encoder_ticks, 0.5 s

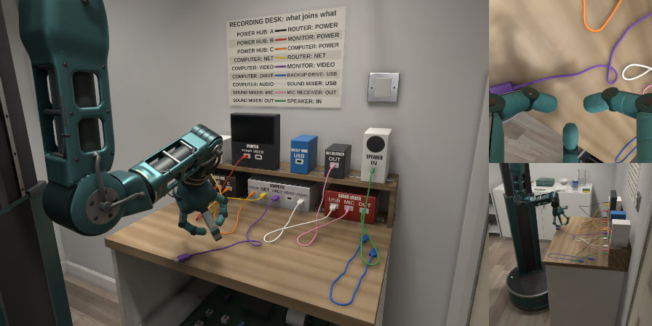R joints -51 -11 116 28 -103 66, 238 237 65, 33 17 -93, 93 -26 28, 34, tips 0 -26 137, 22 13 137, -22 13 137. Torso joints 770. Base. Camera 261 -478 430, 8 96 -26, 100 -8 -2
1473,1925,3373,2364,872,2801,34,0,-26,137,22,13,137,-22,13,137,770,0,0,2048

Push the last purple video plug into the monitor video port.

1478,1925,3370,2391,873,2863,34,0,-26,137,22,12,137,-22,12,137,770,0,0,2048
